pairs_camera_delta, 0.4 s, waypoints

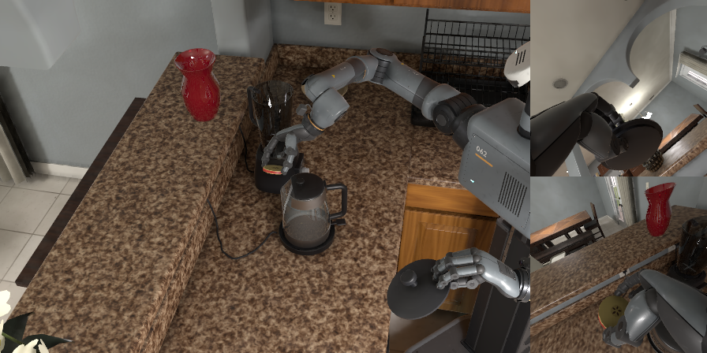R 30 -29 1686, -36 93 1, -57 -23 79, 38, tips 17 10 124, 27 84 126, 6 45 65, -13 42 58. L 349 199 1235, -87 34 36, 48 73 49, 14, tips 17 -31 123, 25 -62 124, 6 -62 124, -14 -58 121. Camera 1540, -7 -72 -69

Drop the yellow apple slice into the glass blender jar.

R: position x=+1 y=-127 z=+66 rotation rx=-4.0 ry=-3.9 rz=+14.8 grip=-15 thumb thumb_x=+1 thumb_y=+5 thumb_z=+0 index index_x=+0 index_y=-3 index_z=+0 middle middle_x=+0 middle_y=+0 middle_z=+0 ring ring_x=+0 ring_y=-1 ring_z=+1 | L: position x=+0 y=+0 z=+0 rotation rx=+0.0 ry=-0.1 rz=-0.1 grip=-14 thumb thumb_x=+2 thumb_y=-16 thumb_z=-5 index index_x=-1 index_y=+10 index_z=-3 middle middle_x=+0 middle_y=+6 middle_z=-3 ring ring_x=+0 ring_y=+1 ring_z=+0
